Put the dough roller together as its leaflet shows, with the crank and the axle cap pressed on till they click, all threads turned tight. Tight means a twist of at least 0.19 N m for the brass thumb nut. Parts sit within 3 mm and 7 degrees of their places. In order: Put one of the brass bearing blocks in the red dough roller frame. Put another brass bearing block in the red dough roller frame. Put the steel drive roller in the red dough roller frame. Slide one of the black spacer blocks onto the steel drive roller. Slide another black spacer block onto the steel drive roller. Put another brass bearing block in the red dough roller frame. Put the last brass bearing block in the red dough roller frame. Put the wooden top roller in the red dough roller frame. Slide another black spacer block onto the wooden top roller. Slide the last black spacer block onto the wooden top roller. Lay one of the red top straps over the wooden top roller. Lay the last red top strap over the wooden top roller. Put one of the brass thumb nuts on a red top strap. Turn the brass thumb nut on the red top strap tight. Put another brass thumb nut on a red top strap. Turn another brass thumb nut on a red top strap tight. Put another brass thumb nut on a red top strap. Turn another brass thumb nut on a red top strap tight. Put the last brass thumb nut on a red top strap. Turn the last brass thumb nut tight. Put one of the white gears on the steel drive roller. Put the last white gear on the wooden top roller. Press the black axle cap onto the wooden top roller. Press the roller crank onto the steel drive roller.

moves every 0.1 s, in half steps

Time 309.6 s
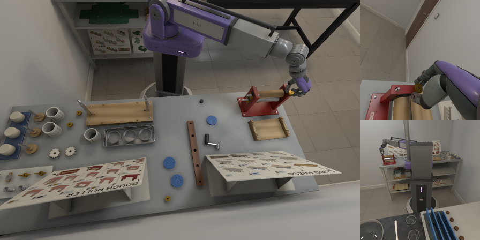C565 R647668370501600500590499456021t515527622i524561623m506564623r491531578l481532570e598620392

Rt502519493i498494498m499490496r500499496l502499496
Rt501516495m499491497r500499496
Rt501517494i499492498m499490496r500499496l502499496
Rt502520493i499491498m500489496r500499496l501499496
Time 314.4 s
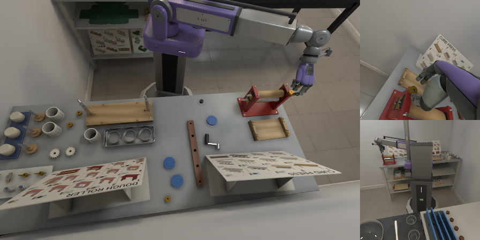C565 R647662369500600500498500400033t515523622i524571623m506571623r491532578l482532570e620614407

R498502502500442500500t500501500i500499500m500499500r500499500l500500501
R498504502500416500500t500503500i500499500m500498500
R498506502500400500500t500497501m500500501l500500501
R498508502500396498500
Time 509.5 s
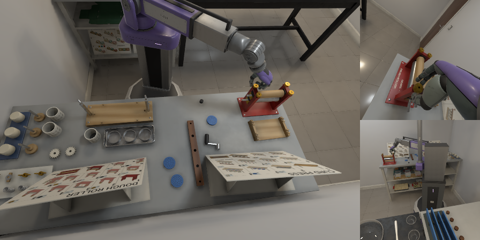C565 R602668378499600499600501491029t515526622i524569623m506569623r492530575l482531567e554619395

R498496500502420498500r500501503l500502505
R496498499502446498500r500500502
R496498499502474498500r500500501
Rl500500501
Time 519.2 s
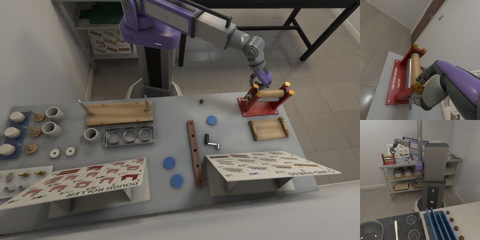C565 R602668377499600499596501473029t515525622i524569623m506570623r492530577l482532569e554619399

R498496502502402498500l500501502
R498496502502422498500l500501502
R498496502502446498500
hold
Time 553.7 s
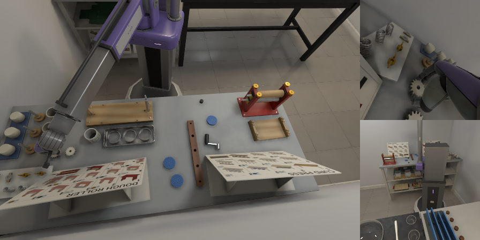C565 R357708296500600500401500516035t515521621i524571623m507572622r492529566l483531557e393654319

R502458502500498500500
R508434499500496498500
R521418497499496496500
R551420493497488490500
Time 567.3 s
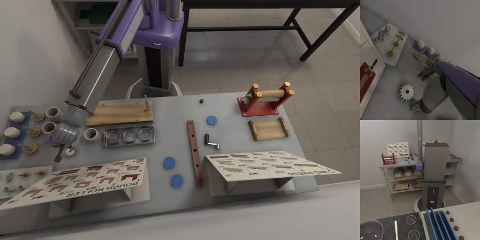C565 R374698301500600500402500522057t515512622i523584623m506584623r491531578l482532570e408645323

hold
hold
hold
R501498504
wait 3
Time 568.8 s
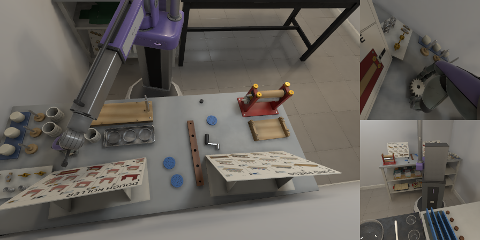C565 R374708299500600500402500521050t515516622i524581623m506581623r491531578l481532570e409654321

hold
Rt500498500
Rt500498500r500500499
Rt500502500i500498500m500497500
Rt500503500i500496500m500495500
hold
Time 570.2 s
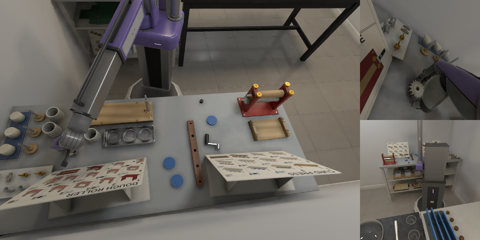C565 R374708299500600500402500521037t515517622i524569623m506570623r491531578l481532571e408654321

Rt501516496i499492498m500494497r500499496l502499496
Rt502520495i499490498m500492497r500499496
Rr500499496l502500496
Rt502519496i498489498m499491498r500499496l502500496
Rr500499496l501500496
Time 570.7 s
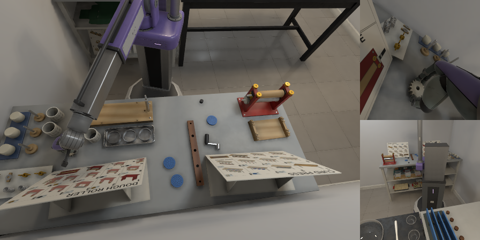C565 R374708299500600500402500521035t515519622i524569623m506569623r492530573l483531565e408654321

Rr500499496l501499496
Rm500491497r500499496l501499496
Rr500499496l501500497
R500496502r500499496l500500498
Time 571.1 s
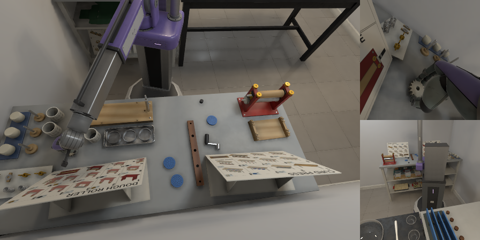C565 R374708299500600500402500521035t515519622i523568623m506569623r492529569l484530560e408654321

R500478502r500500496l500501498
R500456500
R500430498
R505412497500498498500r500500497l500500499
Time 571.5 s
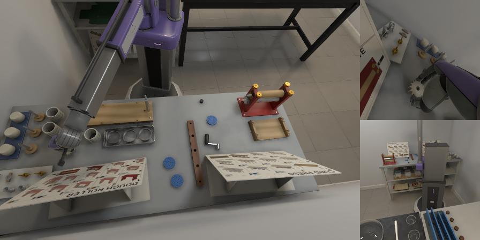C565 R374703299500600500402500521035t515519622i523568623m506569623r492529566l483531557e409647321

R527400496499492492500
R555400495500484486500
R591426496499472478500
R618464496500464472500
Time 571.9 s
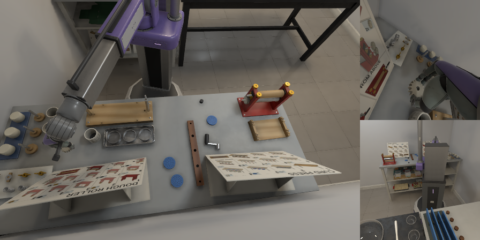C565 R385682297509600500401509510035t515519622i523568623m506569623r492528564l483531556e414629322

R633496498498460467500
R635516502498460467500
R632526506498462467500
R632532508496462469500
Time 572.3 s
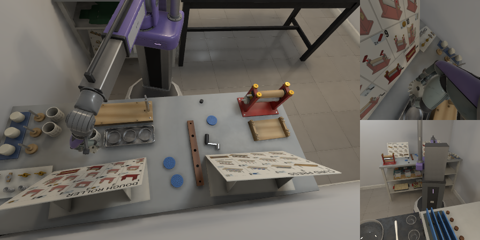C565 R414684297530595505406530483035t515519622i523568623m506569623r492528564l483531556e428628328

R633534514494462469500
R635532518492462469500
R634526522492464467500
R634522526492464469500
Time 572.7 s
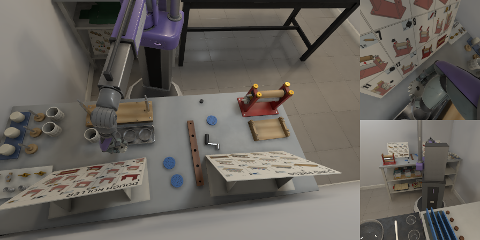C565 R442690299547588511423547458035t515519622i523568623m506569623r492528564l483531556e440633334

R635520533490464468500
R634516538490466468500
R632508542488468466500
R631504546488468466500
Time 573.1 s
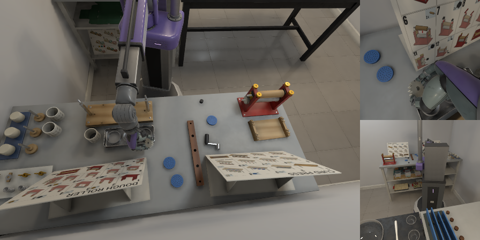C565 R471693306561577519447557437035t515519622i523568623m506569623r492528564l483531556e453638343

R628500552486468466500
R630496556485468466500
R625490559485472466500
R623486563485474464500
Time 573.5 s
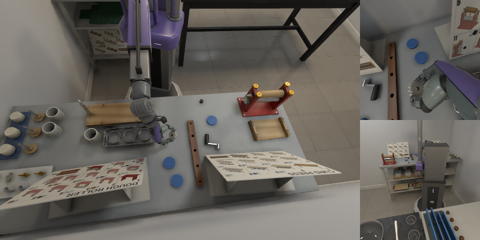C565 R499692317572564526476558422035t515519622i523568623m506569623r492528564l483531556e464642353

R620482567483474463500
R618478567481476463500
R618472567481478461500
R618470569481482459500
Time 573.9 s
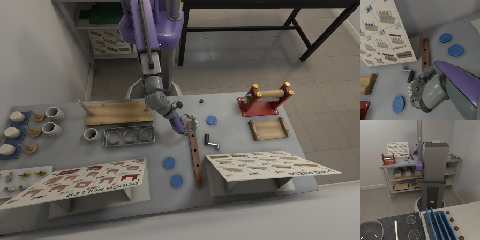C565 R525687330581549532504550413035t515519622i523568623m506569623r492528564l483531556e475647364

R618468569480484457500
R614464568480488457500
R614464568480494455500
R612464570480500453500
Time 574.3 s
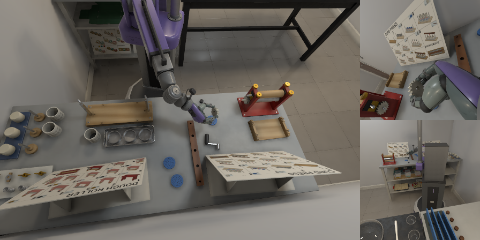C565 R550679344589529534525532408035t515519622i523568623m506569623r492528564l483531556e488653376

R609470573482508455500
R601480574488514458500
R587496574494520467500t501520495l501500501
R569512568501524478500
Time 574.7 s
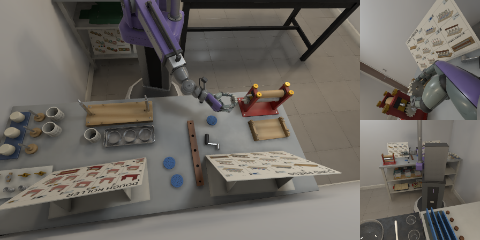C565 R572674358597506525524515404035t515519622i523568623m506569623r492528564l483531556e503662393

R557524558506520487500
R548528547507516493500
R542522532506510499500
R534512521
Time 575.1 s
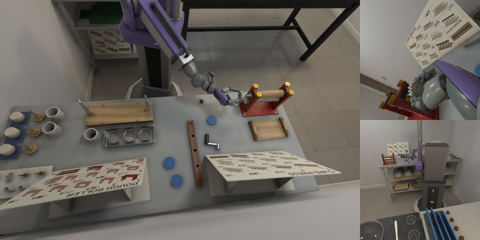C565 R583679368599500513513517402035t515519622i523568623m506569623r492528564l483531556e514668406

R519504511502502500500
hold
hold
hold
hold
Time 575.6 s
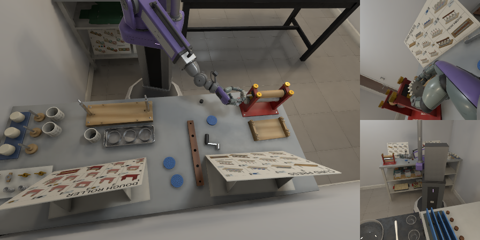C565 R586680369599500512512518402035t515519622i523568623m506569623r492528564l483531556e516668407

hold
R498498498
hold
R496498499
hold
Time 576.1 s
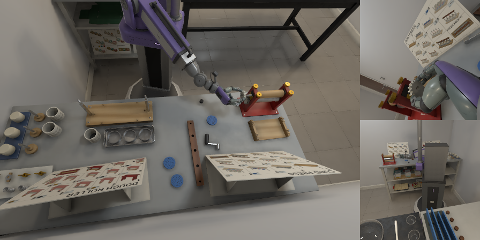C565 R586680369599500512512518402035t515519622i523568623m506569623r492528564l483531556e516668407

hold
hold
R510498499506500501500
R520500501512502502500
R518500500
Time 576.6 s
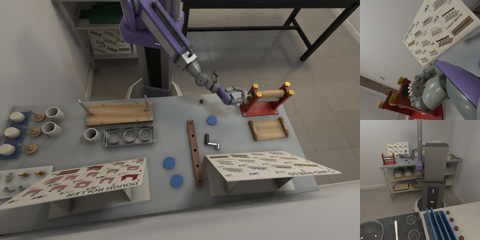C565 R588680369599500512511522403035t515519622i523568623m506569623r492528564l483531556e518668407

R512500502
R506498501
R506498501
R506498501
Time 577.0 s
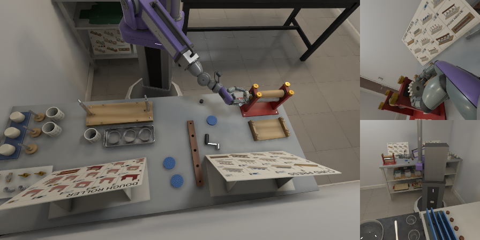C565 R590680369599500511511523403035t514519622i523568623m506569623r492528564l483531556e520668407

R506498503
hold
hold
hold
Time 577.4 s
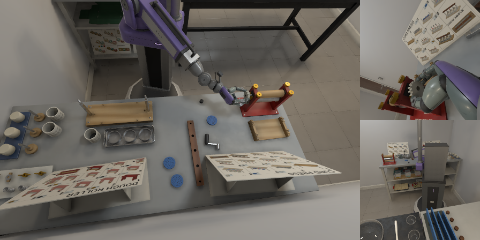C565 R591680369599500511511523403035t514519622i523568623m506569623r492528564l483531556e521668407

R510498501
R522498503t503519496
R524498505
R516498504
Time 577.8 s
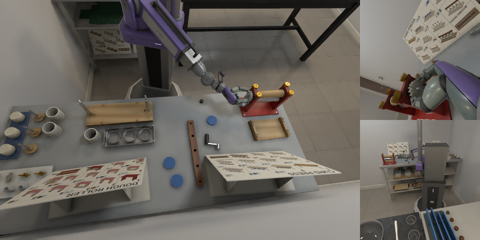C565 R595680369599500511511523403035t514519622i523568623m506569623r492528564l483531556e524668407

R508498501
hold
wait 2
R498496502t502510498i500495499m500495498
Rt500499500i500499500m500499500r500500501l500500501
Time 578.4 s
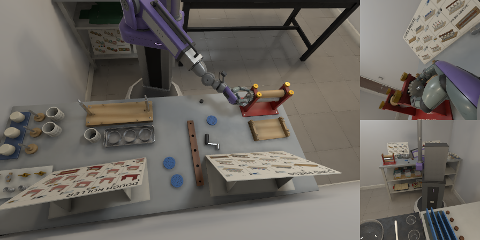C565 R596680369599500511511523403035t515519622i524569623m506569623r492528564l483531556e525668407

Ri500501500m500501500r500499500l501500500
R498498500r500500499l500500499
Rt501500500i500501500m500501500r500500499l500500499
R496498499t500499500i500501500m500501500
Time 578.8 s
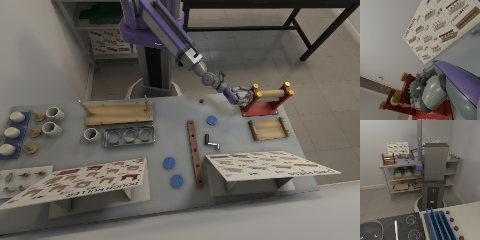C565 R596680369599500511511523403039t514517622i524570623m506571623r492528564l483531556e525668407

Rt500495500i500505500m500505500r500500501l500500502
R494498499t500493500i500511500m500510500r500500504l500499505
R488500498i500511500m500510500r499502509l500500506
R482500500t500498500r499501506l500501510
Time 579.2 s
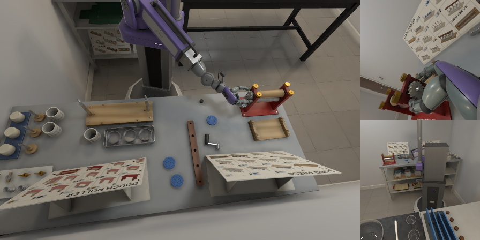C565 R594680369599500511511523403056t514511622i524581623m506581623r492529571l483530561e524668407

R474498498t500501500r499501504
R466498495r500502505l500501506
R464498495r500501503l500502505
R468498496r500501503l500501502
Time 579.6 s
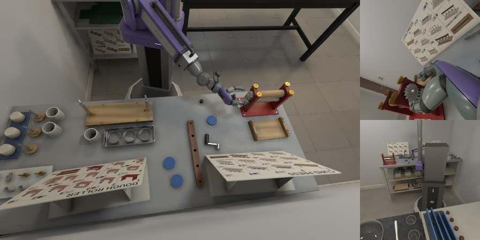C565 R589680369599500511511523403056t514512622i524582623m506582623r492531577l482531568e519668407

R480498497t501501500l500501502
hold
R498498502l500500502
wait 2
R500492500492496503500t500503500m500496500
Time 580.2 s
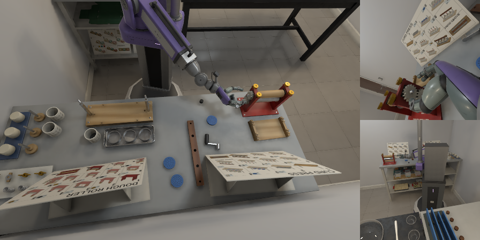C565 R586680368599500511511523403055t515513622i524582623m506583623r491531578l482532570e517667407

R500488502481492507500t500507500i500496500m500493500
R500484502470488514500t500510500i500493500m500495500
R499482504463484517500i500491500m500494500
R497480504455480520500t500499500i500502500m500497500
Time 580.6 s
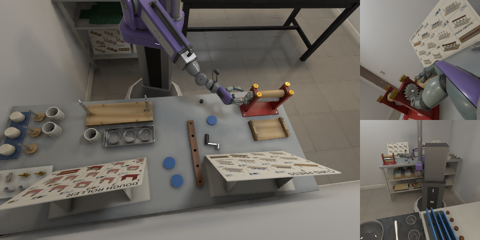C565 R587678369598510517516509402041t515520622i524577623m506576623r491531578l482532571e516665405

R495480505446478523500t501513496i499495499m500488497r500499497l501500498
R493484505444476527500t500495500i500497500m500498500r500500499l500501500
R489488507442474528500t499497501
R487492508442472528500t499497501m500503501
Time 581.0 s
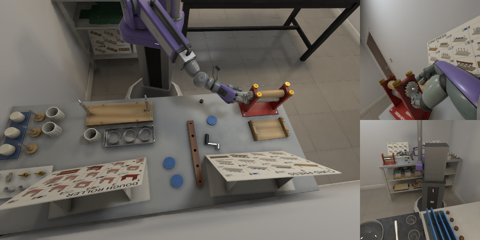C565 R585676370589539524536473411035t515521622i523573623m506571623r492531578l482532570e514659400

R483496510444468529500m500502500
R477502509444466529500t500502500m500501500
R472508510446464529500
R466512512449462531500
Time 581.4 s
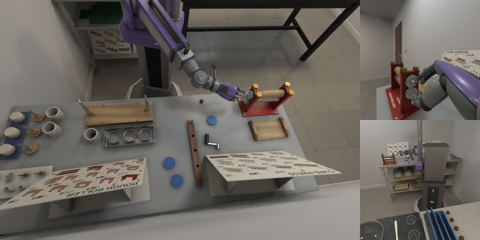C565 R581677372572566521562452438034t515523622i524572623m506572623r491531578l481533570e511653395

R460516513451460534500
R452518512455458534500
R442522514459454535500
R431526515463450537500
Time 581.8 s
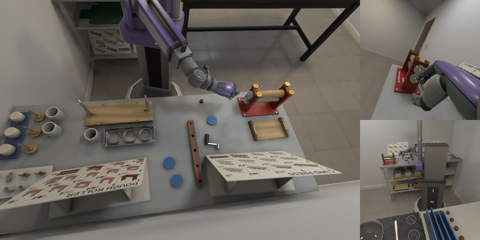C565 R570682375547587514587457477034t515523622i524572623m506572623r491531578l481533570e508647391

R422528512468450540500
R414528508472452541500
R411530504476456539500
R419528501483462536500
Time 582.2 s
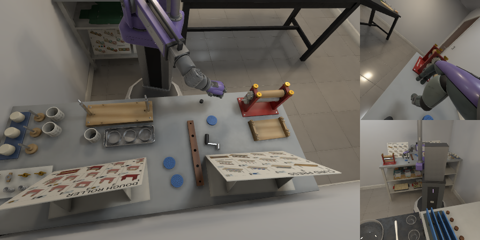C565 R554689376521598506597478512034t515523622i524572623m506572623r491531578l481533570e503642387

R432528499488470531500
R450528499493480521500
R469526502498488514500
R486516502499494508500
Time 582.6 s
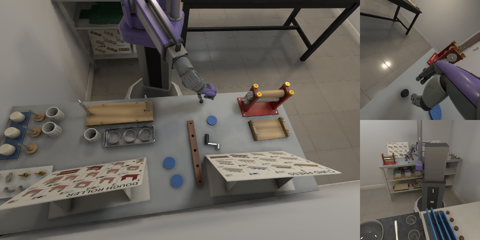C565 R541695376502600500595498531034t515523622i524572623m506572623r491531578l481533570e502642385

hold
hold
hold
hold
R495514505t500502500i500497500m500498500
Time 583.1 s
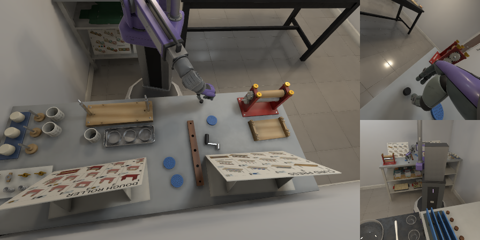C565 R540696376500600500594500533034t515523622i524572623m506572623r491531578l481533570e502643385

R493530509t500503499i500496499
R493540509t501510498i500493499m500495499r500499498l501499499
R497542506t500501500i500499500m500499500r499500500l501500501
R498536502i500502500r500500501
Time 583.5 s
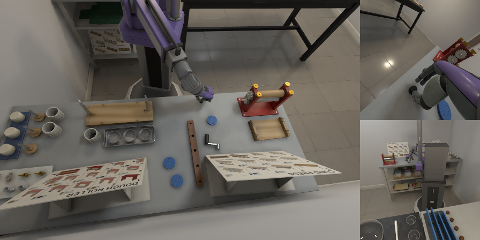C565 R539704378500600500595500533023t516529621i524567623m506569622r491531577l482532570e502649386

R498526502r500500501
hold
R498502502
Rr500500499
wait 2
Rt500504500i500499500m500497500
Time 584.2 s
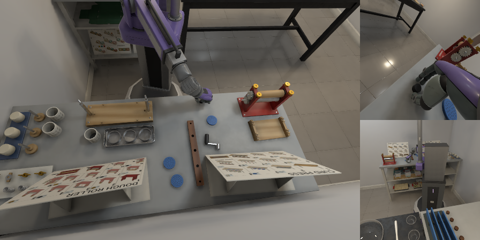C565 R539708378500600500595500533029t515526622i524570623m506570623r491531578l482532571e502652386

Rt500505500i500497500m500495500
Rm500495500
Rt500504500i500497500m500495500
Rt500504500i500497500m500495500
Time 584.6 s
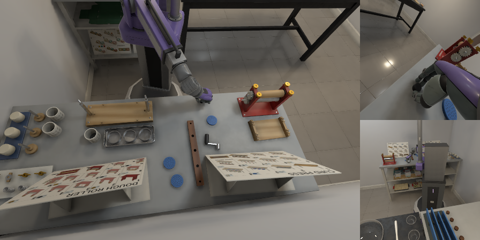C565 R539708378500600500595500533021t515530622i524567623m506565623r491531578l482532571e502652386

Rt500504500i500497500m500495500
Rt500499500i500497500m500501500
Ri500497500m500501499
Ri500496499
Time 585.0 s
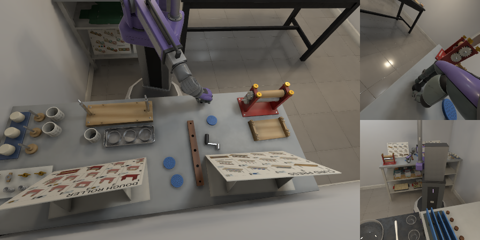C565 R539708378500600500595500533018t515530622i524563623m506564623r491531578l482532571e502652386

Rt500507498i500499500m500496499
Rt502519494i499495499m500490497r500499496l501499497
Ri499494499l502499496
Rt502519493i498490498m499490496r500499496
